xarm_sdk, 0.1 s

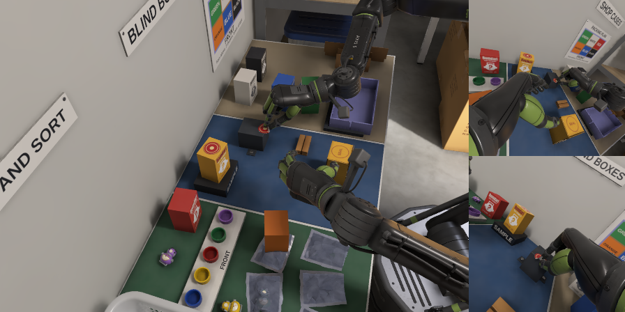R 623 -191 75, 58 1 -81, 81 -5 58, 0, tips 15 33 125, 18 48 124, 6 44 63, -10 42 57, -22 42 51. L 555 8 141, -38 -78 -50, -90 44 -1, 72, tips 15 -3 124, 21 -90 125, 4 -90 126, -13 -91 122, -28 -92 108. Base. Camera 731 529 789, -1 -66 -75, -99 10 -7
right.set_servo_cartesian([623.1, -190.6, 75.2, 144.3, -2.3, 87.9])
right.set_gripper_position(0)
right.move_thumb(15.4, 33.4, 124.9)
right.move_index(17.6, 47.6, 124.4)
right.move_middle(6.2, 44.3, 62.6)
right.move_ring(-10.1, 41.5, 56.8)
right.move_little(-21.8, 41.6, 51.2)
left.set_servo_cartesian([555.3, 7.9, 141.2, -179.0, -60.3, -116.8])
left.set_gripper_position(637)
left.move_thumb(14.9, -3.3, 124.4)
left.move_index(21.0, -90.0, 125.4)
left.move_middle(4.0, -90.5, 125.6)
left.move_ring(-12.6, -91.1, 122.0)
left.move_little(-27.5, -92.2, 108.2)
base.move(0.0, 0.0, 0.0)

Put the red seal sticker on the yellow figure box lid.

right.set_servo_cartesian([627.9, -191.4, 84.6, 145.8, -2.8, 87.8])
right.move_thumb(16.1, 46.2, 121.1)
right.move_index(18.1, 44.9, 123.4)
right.move_middle(6.2, 44.5, 62.4)
right.move_ring(-10.2, 42.1, 56.1)
right.move_little(-21.2, 41.1, 51.1)
left.set_gripper_position(635)
left.move_thumb(15.0, -3.2, 124.5)
left.move_index(21.0, -90.0, 125.3)
left.move_middle(4.0, -91.0, 125.7)
left.move_ring(-12.6, -91.3, 122.0)
left.move_little(-27.4, -92.2, 108.3)
base.move(0.0, 0.2, 0.0)
